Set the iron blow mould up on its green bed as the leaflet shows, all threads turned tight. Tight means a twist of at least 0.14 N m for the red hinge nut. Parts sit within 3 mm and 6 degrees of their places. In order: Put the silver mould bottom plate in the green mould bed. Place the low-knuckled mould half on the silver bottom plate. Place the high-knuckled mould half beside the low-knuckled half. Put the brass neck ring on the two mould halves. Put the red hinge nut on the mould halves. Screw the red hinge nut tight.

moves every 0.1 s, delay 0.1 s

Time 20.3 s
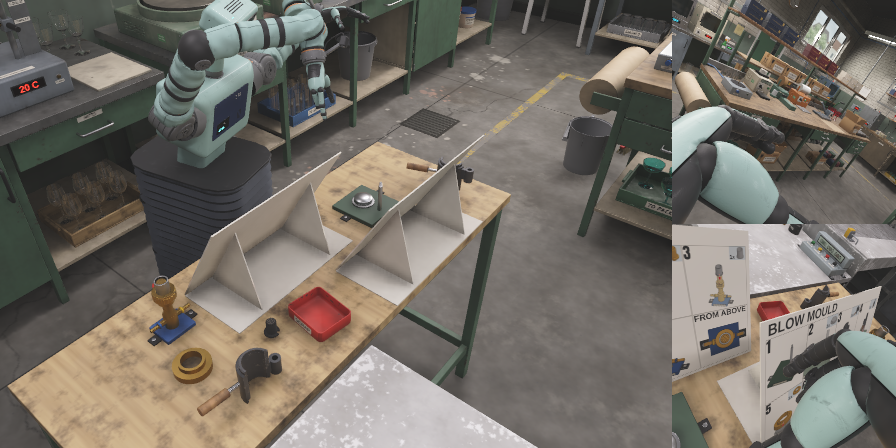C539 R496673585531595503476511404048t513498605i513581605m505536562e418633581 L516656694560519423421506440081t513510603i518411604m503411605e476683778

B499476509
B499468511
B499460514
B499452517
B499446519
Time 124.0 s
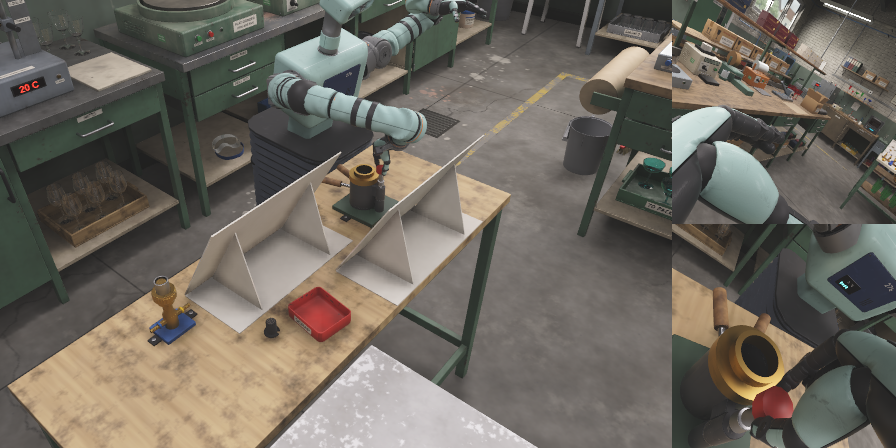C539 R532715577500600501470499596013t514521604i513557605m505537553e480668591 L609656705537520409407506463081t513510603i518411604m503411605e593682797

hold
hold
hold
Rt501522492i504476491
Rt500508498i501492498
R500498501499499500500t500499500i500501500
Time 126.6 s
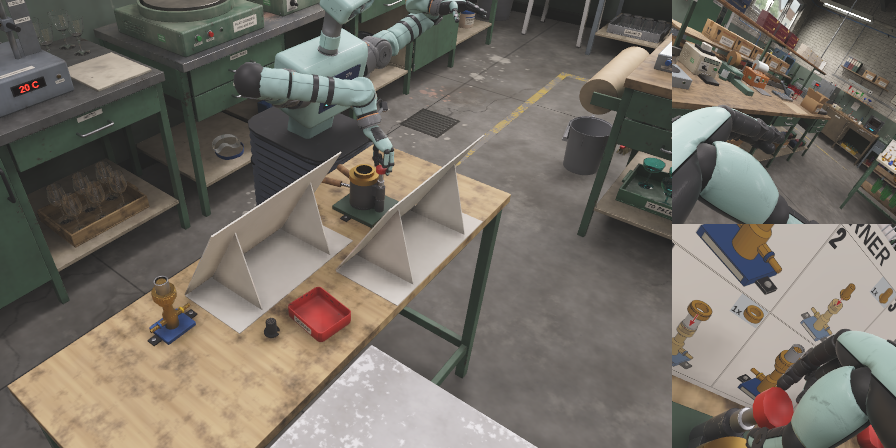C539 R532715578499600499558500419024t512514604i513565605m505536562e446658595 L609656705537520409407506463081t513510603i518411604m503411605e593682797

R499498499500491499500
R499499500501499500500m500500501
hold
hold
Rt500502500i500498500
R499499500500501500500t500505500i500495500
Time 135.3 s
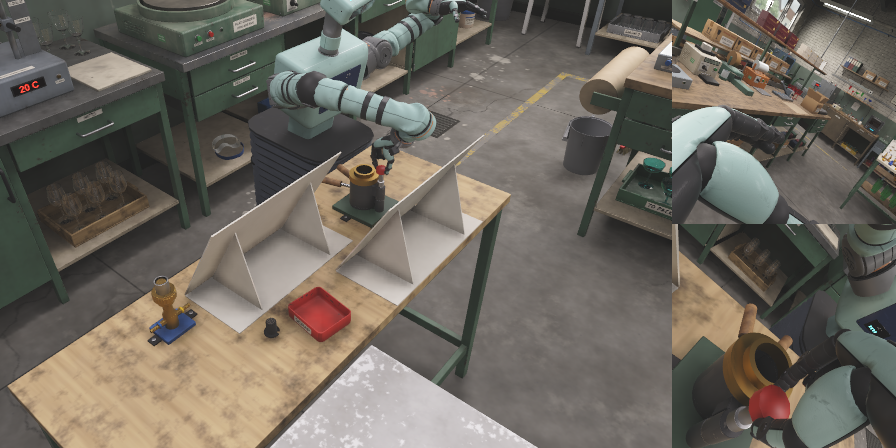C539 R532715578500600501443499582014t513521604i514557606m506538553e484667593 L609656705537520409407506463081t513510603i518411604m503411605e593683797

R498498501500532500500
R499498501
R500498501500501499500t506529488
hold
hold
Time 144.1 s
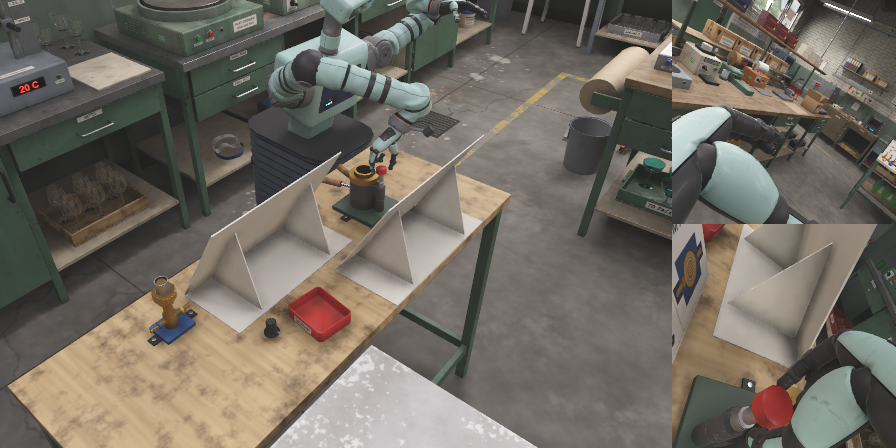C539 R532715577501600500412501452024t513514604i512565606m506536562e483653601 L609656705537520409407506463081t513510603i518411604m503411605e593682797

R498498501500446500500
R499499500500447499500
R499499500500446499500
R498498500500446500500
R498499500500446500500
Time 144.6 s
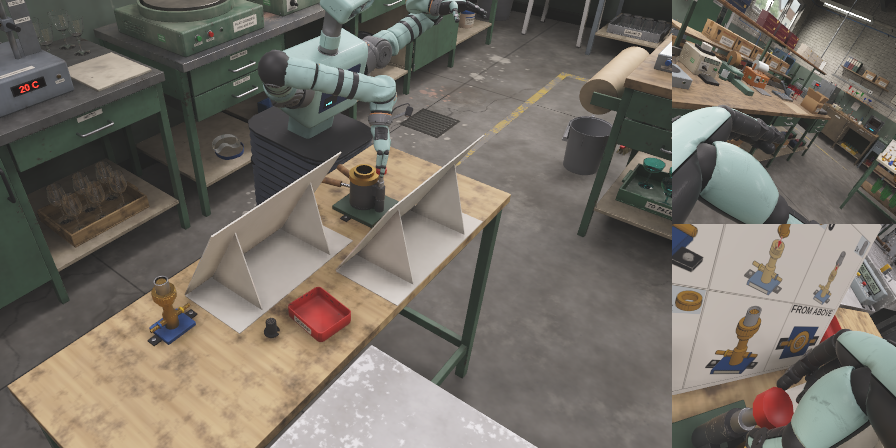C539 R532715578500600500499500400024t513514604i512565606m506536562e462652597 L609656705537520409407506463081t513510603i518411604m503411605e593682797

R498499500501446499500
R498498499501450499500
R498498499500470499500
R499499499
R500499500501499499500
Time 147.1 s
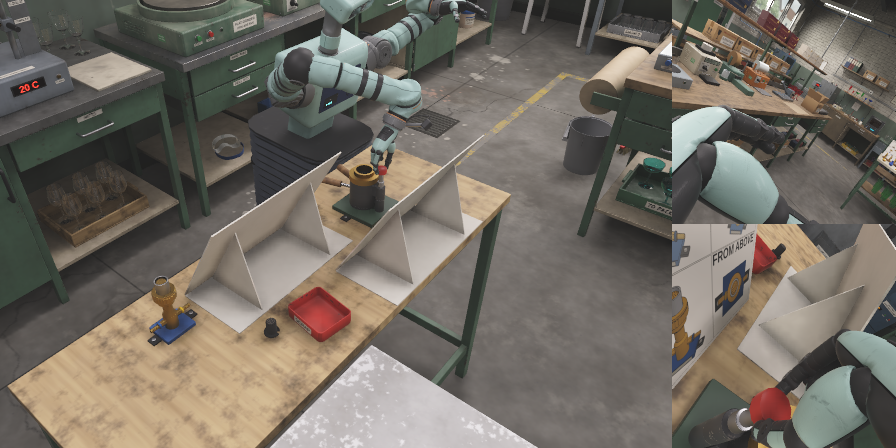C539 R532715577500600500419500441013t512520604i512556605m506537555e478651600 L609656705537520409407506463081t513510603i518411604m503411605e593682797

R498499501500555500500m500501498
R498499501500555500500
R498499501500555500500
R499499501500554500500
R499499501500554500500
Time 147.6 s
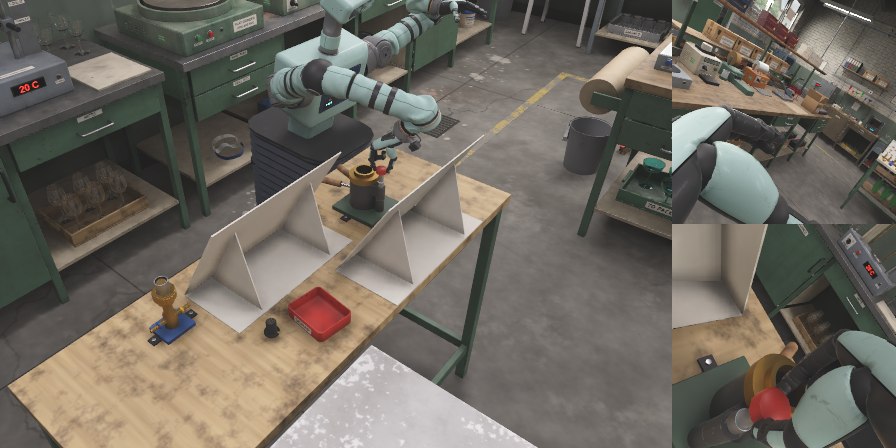C539 R532715577499600500410499543014t512521604i512556605m506538553e489658600 L609656705537520409407506463081t513510603i518411604m503411605e593682797

R499499501500554500500e480528478
R499499501500554500500
R498499501500550500500
R498498501501531500500
R499498501501511499500
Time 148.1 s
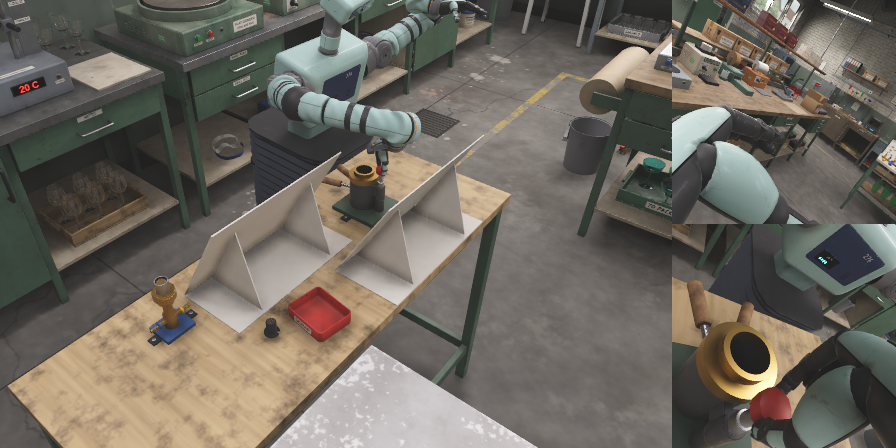C539 R532715577499600501484499599014t512521604i512556605m506538553e476672589 L609656705537520409407506463081t513510603i518411604m503411605e593682797

hold
hold
Rt503522492i504477491
R499499501499499500500t501508498i501492498
R499499501499498500500t500499500i500501500
R499499501500495500500t500499500i500501500
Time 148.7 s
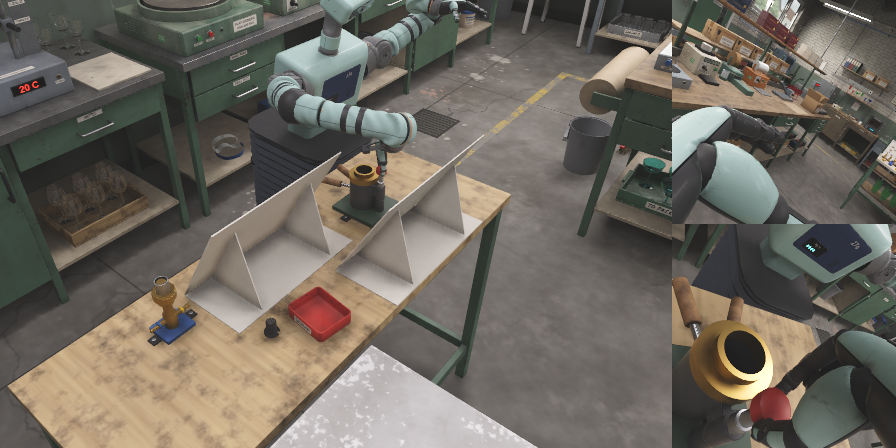C539 R532715578500600502489498599014t512520604i512556605m506538553e474673588 L609656705537520409407506463081t513510603i518411604m503411605e593682797

R499499500500477500500t500499500i500502500
R500499500499457499500t500498500i500502500
R501499502498448499500t500495500i500505500m500500501
R500498502498445500500t500495500i501506499m500499505
R499497502499445500500
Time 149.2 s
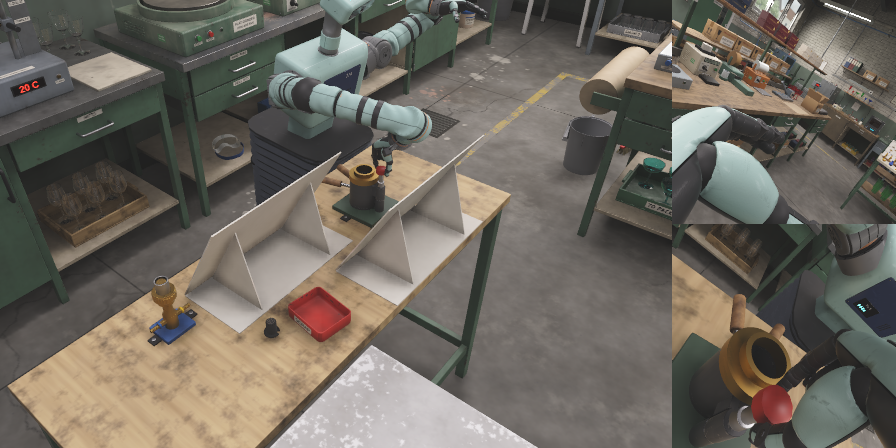C539 R532716577501600500438500578020t512517604i512561606m506538553e485666594 L609656705537520409407506463081t513510603i518411604m503411605e593682797

R498498501499445500500i500502500m499500505
R498499500499445501500m499500505
R498498500499445501500i500499500
R499498500500445500500m500500503
R499498500500446500500
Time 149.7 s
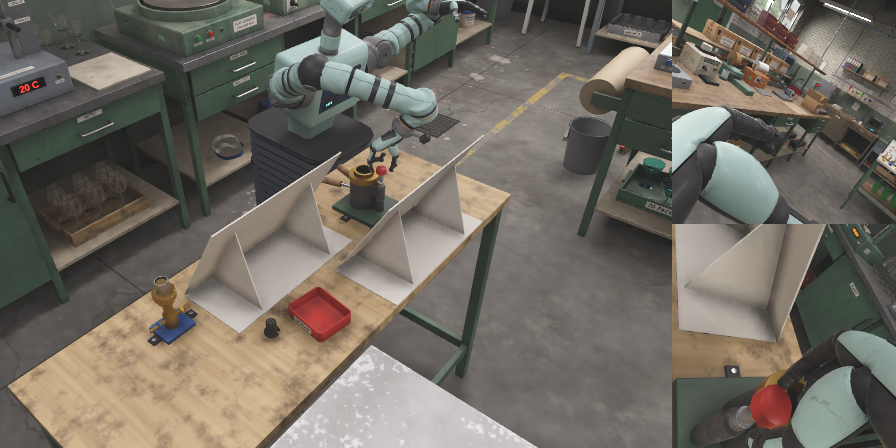C539 R532716577500600500400500494025t512514604i512566605m505537560e486655601 L609656705537520409407506463081t513510603i518411604m503411605e593682797

R498498501499446500500t500501500
R498499501500446500500
R499499500500447500500
R499499500500447500500
R499498500501446499500
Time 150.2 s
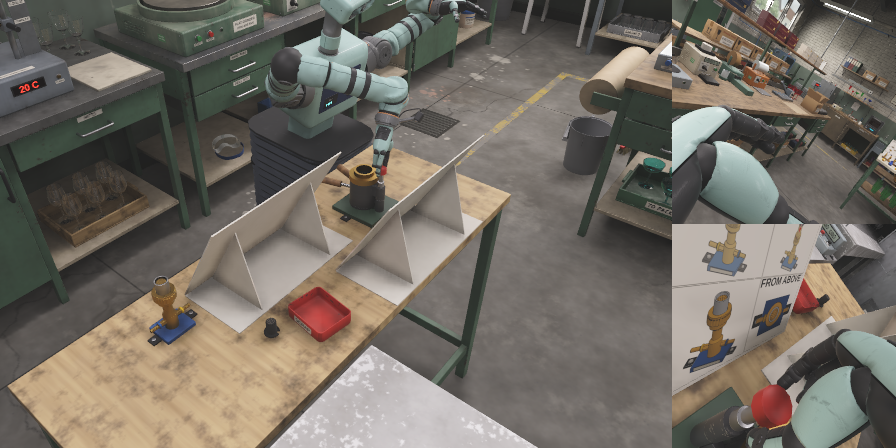C539 R532716578500600499467499406024t512514604i513565605m505537562e468651598 L609656705537519409407506463081t513510603i518411604m503411605e593682797

R498498500501446499500
R498499500500447500500
R498499499500451500500
R498498499501470499500
R499498499501490499500
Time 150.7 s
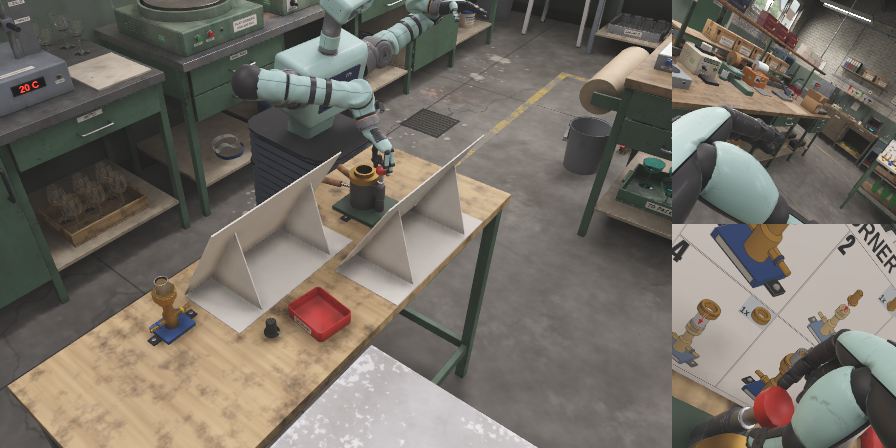C539 R532716578499600499556499417024t512514604i513565605m505537562e443661595 L609656705537520409407506463081t513510603i518411604m503411605e593682797

R500499499501499499500
R499499500
hold
hold
hold
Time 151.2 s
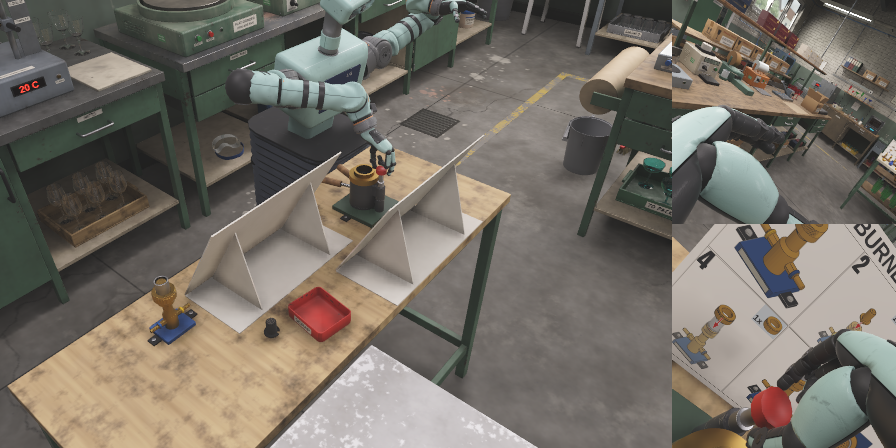C539 R532715577500600499570499429024t512514604i513565605m505537562e441662595 L609656705537520409407506463081t513510603i518411604m503411605e593682797

Rt500505500i500496500
R500499501500501500500
Ri500496500
Rt500504500i500496500
R498498500500501500500i500496500
Rt500499500i500496500
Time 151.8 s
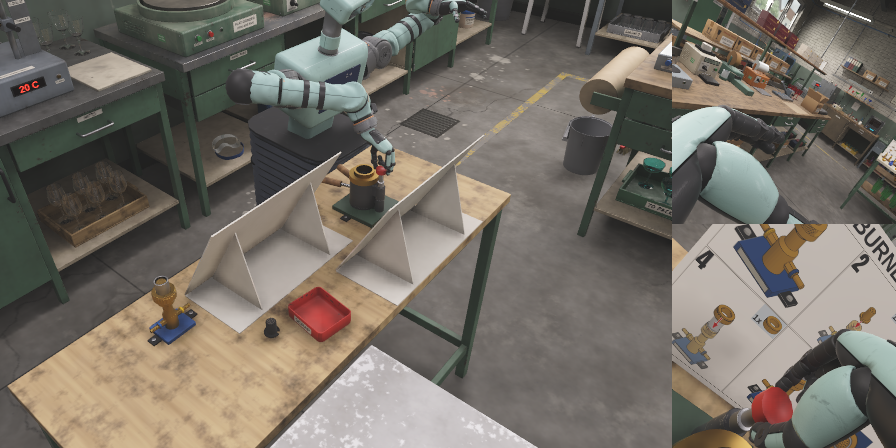C539 R532716578501600499569499428018t512519604i513560605m505537562e441662595 L609656705537520409407506463081t513510603i518411604m503411605e593682797

R499498501500501500500t500504499
R499499501500504500500t501516496i502485496m500500498
R499499501500522500500t503527491i504475491m500500497
R499499501500542500500t503529489i504472488
R500499500500552501500t504529489i503471488m500500497
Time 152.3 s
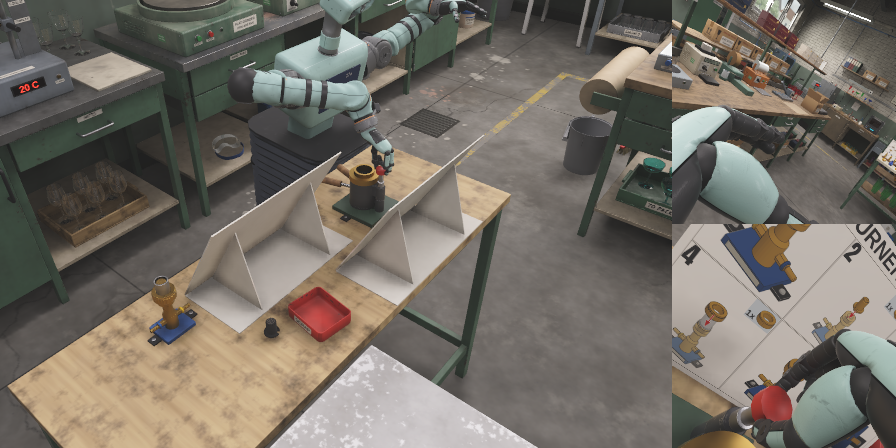C539 R532716577500600500563500422014t512521604i513558605m505537561e444661595 L609656705537520409407506463081t513510603i518411604m503411605e593682797

R500498500499554501500i501471487e553478508
R500498500499555501500t507529489m500500497
R499499500499556500500
R499499501499555500500
R499498501500555501500t508530488i503473488m500500498
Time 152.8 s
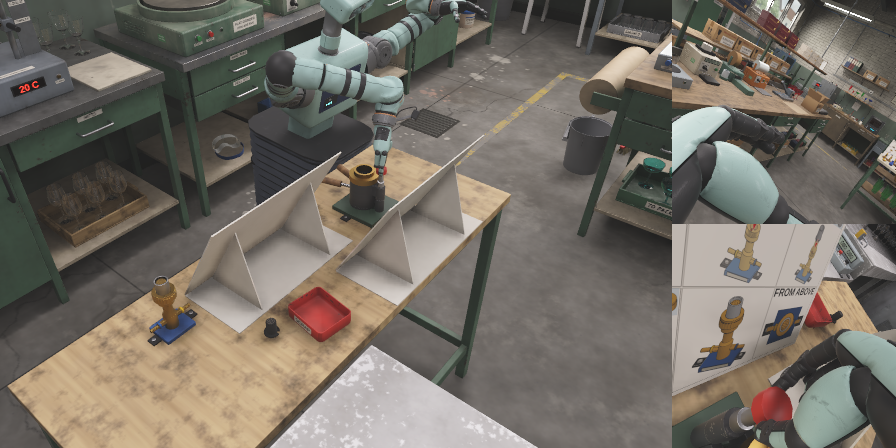C539 R532716577500600500469500405013t510521604i515557605m505537557e469652598 L609656705537520409407506463081t513510603i518411604m503411605e593682797

R499499501500555501500
R499499501499555501500
R499498501499554501500t505529488i505473489m500501498
R499498501500554500500
R499499500500554500500
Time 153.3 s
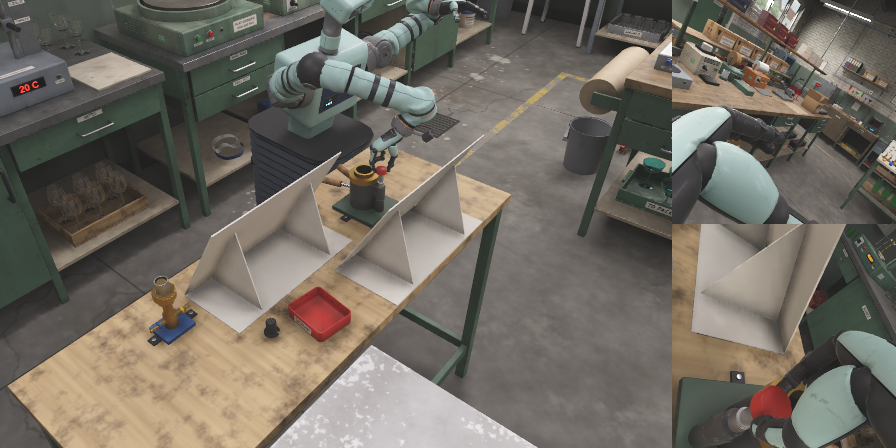C539 R532716577499600500402499481013t514522604i512557605m505537554e488655601 L609656705537520409407506463081t513510603i518411604m503411605e593682797

R499499500500554500500t502528489i505471488
R499499500499554500500
R498499500500554500500e479529477
R498499501500554499500
R499499501500551500500
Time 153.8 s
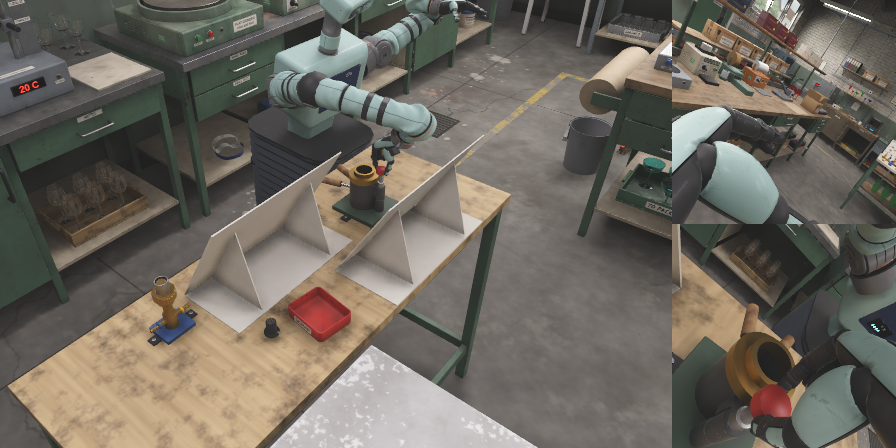C539 R532716577499600500443499582013t514522604i513558605m505538553e485667593 L609656705537520409407506463081t513510603i518411604m503411605e593682797

R500498501501532500500
hold
R502498502500502499500t511528489i504472488
hold
hold
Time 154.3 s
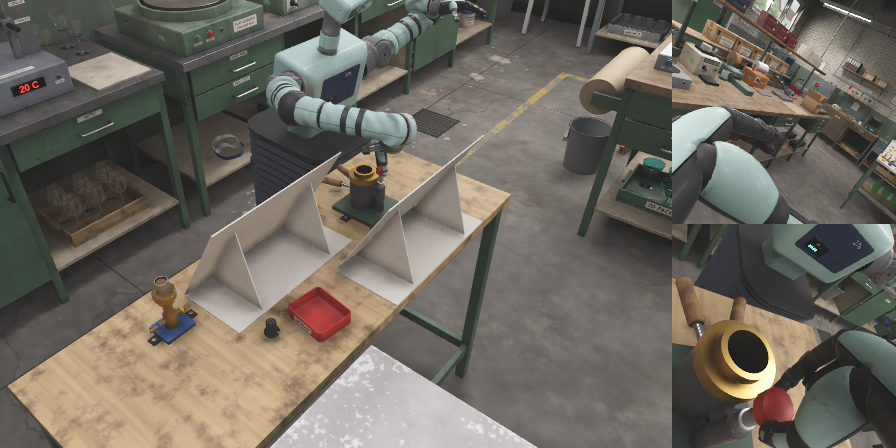C539 R531716577500600501488499599013t507522604i514557605m505538553e474674588 L609656705537520409407506463081t513510603i518411604m503411605e593682797

R500499501500500500500
Rt512529488
hold
hold
R499499501500500500500t513529488
hold
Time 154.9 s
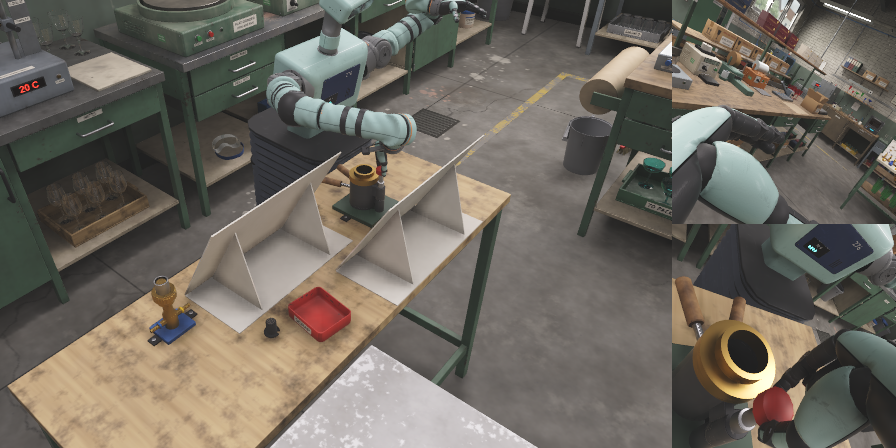C539 R531716577500600502488498599013t508522604i514557605m505538553e474674588 L609656705537520409407506463081t513510603i518411604m503411605e593682797

hold
Rt514529488
R499499501500500500500
hold
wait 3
R501498501499501500500t507517495i501484495
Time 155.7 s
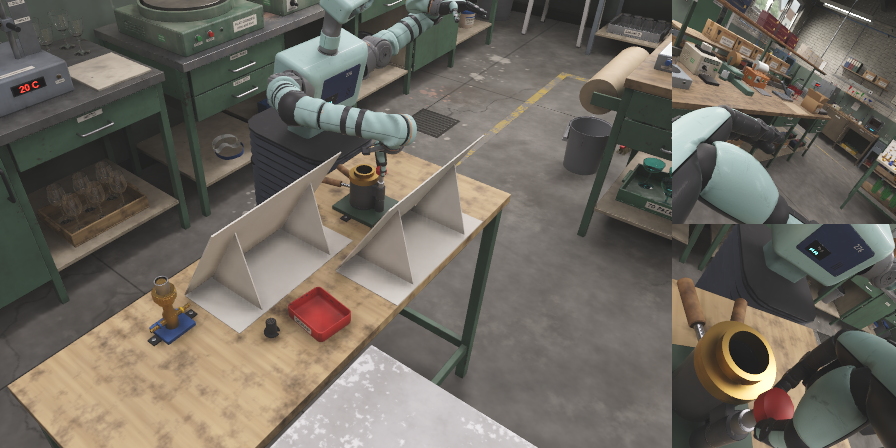C539 R531716577500600502487498599013t511522604i513557605m505538553e474674588 L609656705537520409407506463081t513510603i518411604m503411605e593682798

R502498501t500502500i500498500
Rt499499500i500501500
R502498501499498500500t499499500i500501500
R502499501499482500500t500498500i500501500
R501499502499465500500t500498500i500501500
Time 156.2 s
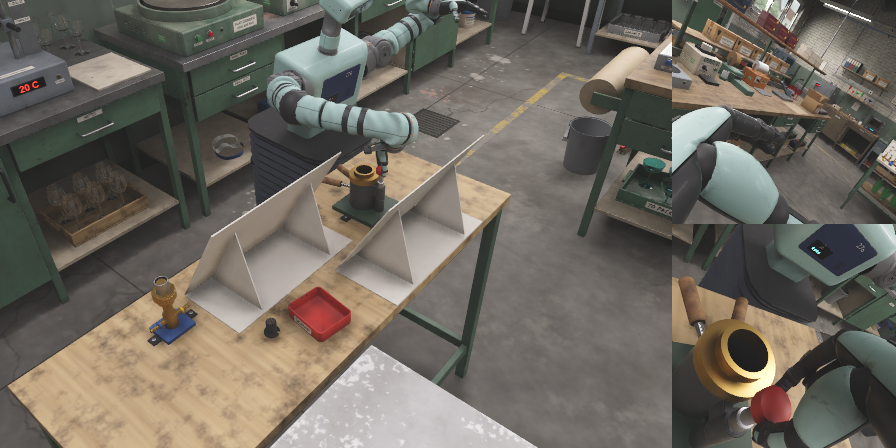C539 R532716577500600501481499598017t510520604i513560605m505538553e475674588 L609656705537520409407506463081t513510603i518411604m503411605e593682798

R501498502499458499500t501493500i500506500m500499503
R500497502499456499500t501495500i500507500m500499506
R498497502499455500500t502496500i500505500m500498506
R498498501499458501500i500500499m500500505
R498498500500475501500i500498500m500500504
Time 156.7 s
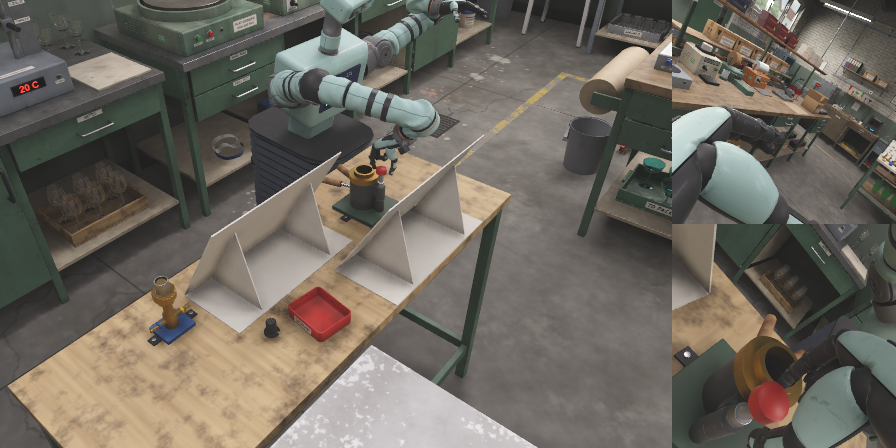C539 R533715578501600500416501554025t512514604i513567606m505536559e488663596 L609656705537520409407506463081t513510603i518411604m503411605e593682798

R498499500500491500500
hold
R499499500
Rt500503500i500497500
R499498501500501500500t500505500i500495500
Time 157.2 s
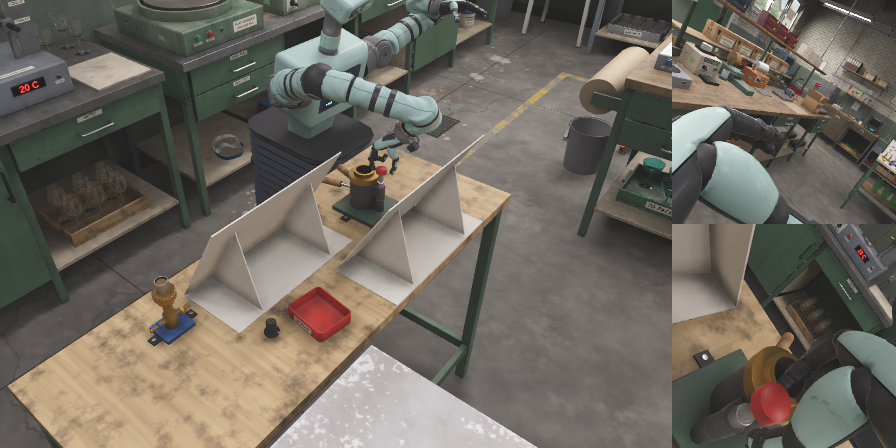C539 R533716577500600500409500541025t512514604i513565606m505536562e489660598 L609656705537520409407506463081t513510603i518411604m503411605e593682797

Ri500495500
R498499501500501500500t500504500i500499500
Rt500504500
R499499500500501500500t500504500
Rt500504500
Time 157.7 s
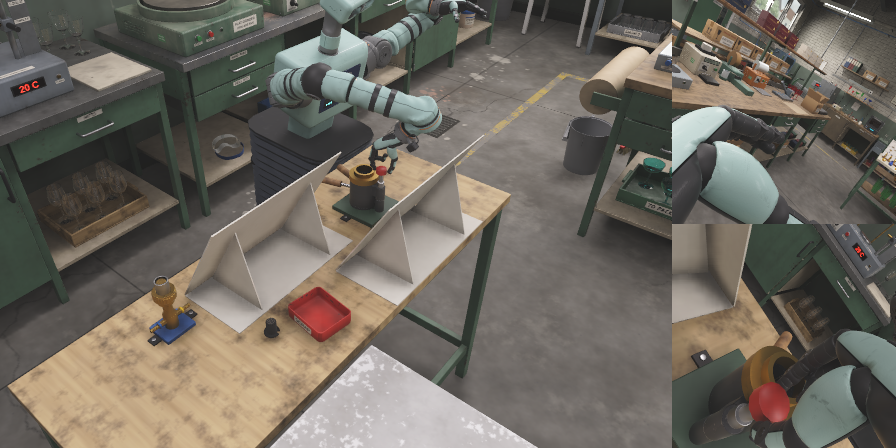C539 R533715578500600500409500542017t513520604i513562606m505536562e489661598 L609656705537520409407506463081t513510603i518411604m503411605e593682798

Rt500504500
R498499501500501500500t500504500
Rt500504499i500493499
R498499501500503500500t501515495i502483496m500500498
R498499500499516500500t502524491i503474492m500500497
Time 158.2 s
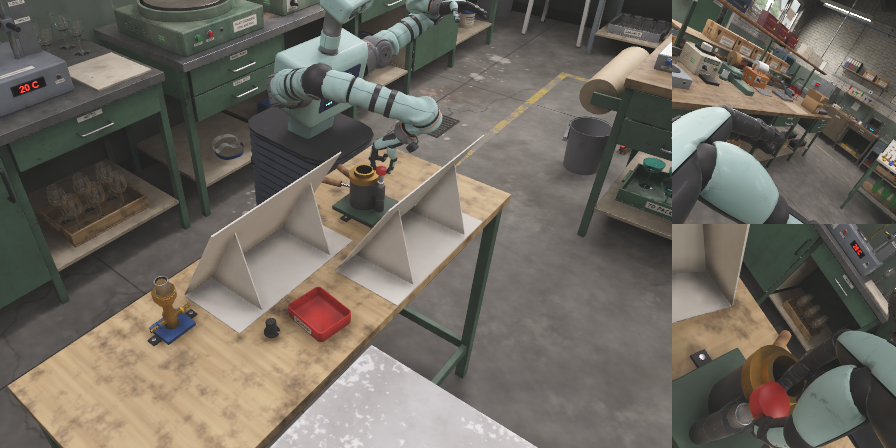C539 R533715578500600500410500544014t513523605i513561605m505536562e490661598 L609656705537520409407506463081t513510603i518411604m503411605e593682798

R499499500499529500500t503526490i504474491
R499499500500536499500t505527489i504473490m500500497
R498499499500536499500t507528488i504471488e488514488
R498498499500523500500t508527488m500500497
Rt511527489
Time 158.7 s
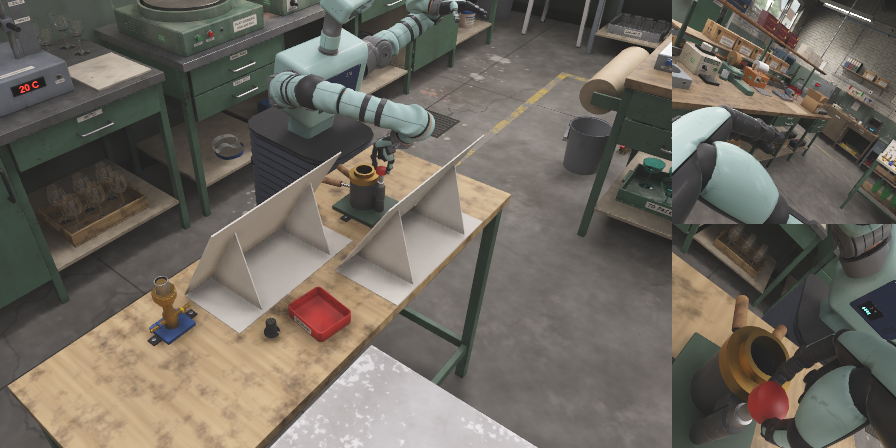C539 R533716577499600499446500584009t506526603i517559605m505536558e485666594 L609656705537520409407506463081t513510603i518411604m503411605e593682798

R499498500500501499500t514526489m500500497
Rt514526488i505473489
R498499500500500500500
Ri505474490m500501498
hold
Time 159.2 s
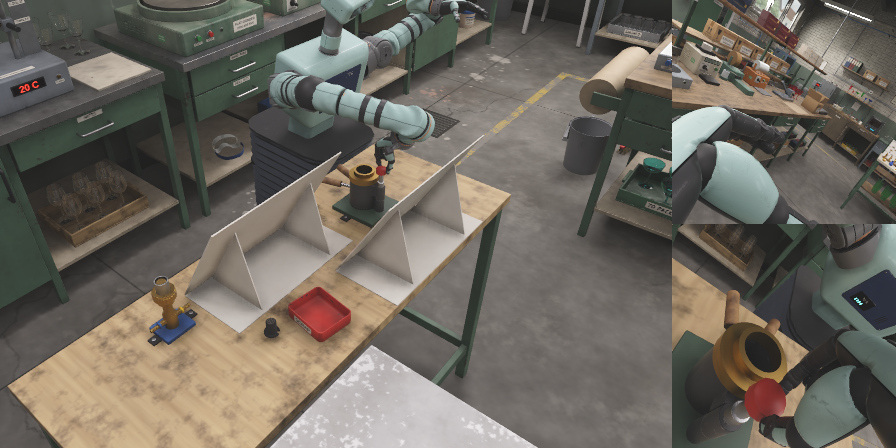C539 R534716578499600499449500586008t509526603i512557604m505536554e485667593 L609656705537520409407506463081t513510603i518411604m503411605e593682798

hold
Rt509522491i504478492
R495498498500499499500t504510497i501491498
Rt501500500i500501500
R495498498499500499500t500499500i500501500
Rt501499500i500501500
